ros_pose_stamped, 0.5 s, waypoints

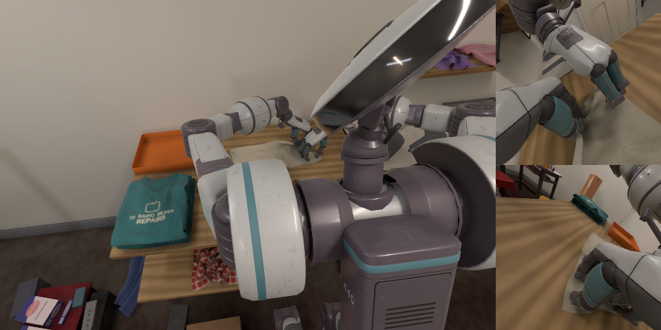R 686 -136 806, 0 3 -100, -17 98 3, 32, tips 22 34 153, 30 85 154, 6 87 154. L 784 -100 807, 0 -1 -100, 0 100 -1, 0, tips 22 -49 153, 30 -66 155, 7 -61 153. Base. Camera -178 213 1660, 71 -3 -71, -11 -99 -6
right_pose: {position: {x: 0.6859, y: -0.1365, z: 0.8057}, orientation: {x: -0.087, y: 0.996, z: 0.015, w: 0.003}}
right_gripper: {position: 0.0317}
right_thumb: {thumb_x: 0.0218, thumb_y: 0.0337, thumb_z: 0.1528}
right_index: {index_x: 0.0297, index_y: 0.0849, index_z: 0.1544}
right_middle: {middle_x: 0.0060, middle_y: 0.0868, middle_z: 0.1541}
left_pose: {position: {x: 0.7842, y: -0.1005, z: 0.8073}, orientation: {x: 0.000, y: 1.000, z: -0.003, w: 0.000}}
left_gripper: {position: 0.0000}
left_thumb: {thumb_x: 0.0223, thumb_y: -0.0487, thumb_z: 0.1526}
left_index: {index_x: 0.0303, index_y: -0.0662, index_z: 0.1553}
left_middle: {middle_x: 0.0066, middle_y: -0.0610, middle_z: 0.1530}
base: {forward: 0.0000, left: 0.0000, turn_left: 0.000}

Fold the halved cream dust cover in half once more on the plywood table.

right_pose: {position: {x: 0.6859, y: -0.1365, z: 0.8017}, orientation: {x: -0.087, y: 0.996, z: 0.015, w: 0.003}}
right_gripper: {position: 0.0379}
right_thumb: {thumb_x: 0.0216, thumb_y: 0.0290, thumb_z: 0.1534}
right_index: {index_x: 0.0298, index_y: 0.0874, index_z: 0.1544}
right_middle: {middle_x: 0.0060, middle_y: 0.0876, middle_z: 0.1541}
left_pose: {position: {x: 0.7840, y: -0.0998, z: 0.8067}, orientation: {x: 0.000, y: 1.000, z: -0.003, w: -0.001}}
left_thumb: {thumb_x: 0.0264, thumb_y: -0.0845, thumb_z: 0.1350}
left_index: {index_x: 0.0279, index_y: -0.0392, index_z: 0.1421}
left_middle: {middle_x: 0.0068, middle_y: -0.0516, middle_z: 0.1473}
base: {forward: 0.0001, left: 0.0000, turn_left: 0.000}
